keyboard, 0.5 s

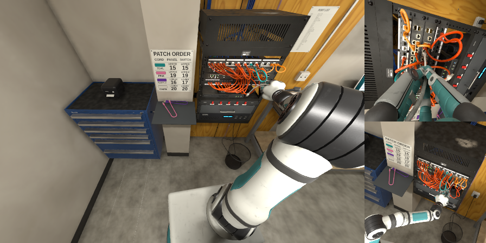R 472 360 640, 8 16 98, -69 73 -7, 2, tips 0 -7 149, 8 -2 151, 6 8 152, -4 9 151, -8 -2 151. Base. Camera 1622, 0 73 69, 100 0 0

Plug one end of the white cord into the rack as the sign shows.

> r1 w2 k2 q2 l15 z65
